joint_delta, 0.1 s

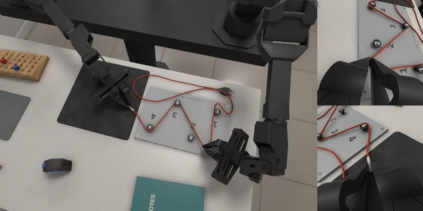R joints 54 69 31 5 35 170, 483 139 814, 37 60 -71, 87 -49 5, 5. L joints -8 52 57 33 91 62, 569 427 841, -20 -58 -79, -96 27 5, 3. Camera 707 329 1467, -35 -12 -93, -26 97 -3

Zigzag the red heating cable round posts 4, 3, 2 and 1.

R500500500500500500495 L520520441504527535497
